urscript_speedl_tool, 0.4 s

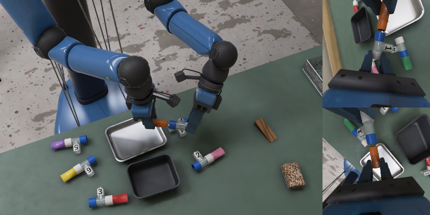R -24 836 479, 15 99 -2, -14 0 -99, 24. L 93 842 464, -34 78 -53, 11 59 80, 25. Camera 935, 1 85 53, 100 -1 0

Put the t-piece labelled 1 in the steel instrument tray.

speedl(in_tool([0.010, 0.000, 0.001, 0.00, 0.00, 0.00]), a=5) # right
rq_move(255) # right
speedl(in_tool([0.000, 0.000, 0.000, 0.00, 0.00, 0.00]), a=5) # left
rq_move(255) # left
